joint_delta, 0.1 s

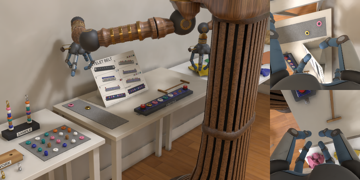R joints 107 90 -122 137 65 -69 103, 318 -497 146, 0 0 -100, 37 -93 0, 42, tips 0 -31 179, 31 1 179, 0 31 179, -31 0 179. L joints 45 79 -88 88 79 -91 -110, 752 272 245, -1 -1 -100, 89 46 -1, 46, tips 0 33 163, 146 0 157, 0 -32 163, -146 0 157. Torso joints 478. Base. Camera -726 1727 942, 55 -75 -38, -81 -59 1

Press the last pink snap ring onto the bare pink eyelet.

R500498498499498501500499t500501500i501500500m500500500r500500500 L492486480436483536445501t500500500i500500500m500500500r500500500 T502 B500500500
